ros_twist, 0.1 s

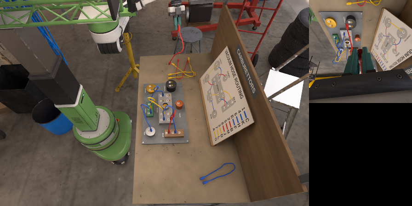R 698 285 426, 7 -48 -88, 98 20 -3, 12. Base. Camera 591 -746 1125, -5 55 -84, 100 0 -7

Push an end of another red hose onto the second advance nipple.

twist: {linear: {x: -0.063, y: -0.060, z: -0.022}, angular: {x: -0.17, y: -0.10, z: -0.64}}
gripper: {position: 0.000}
cmd_vel: {linear: {x: 0.000, y: 0.000}, angular: {z: 0.00}}
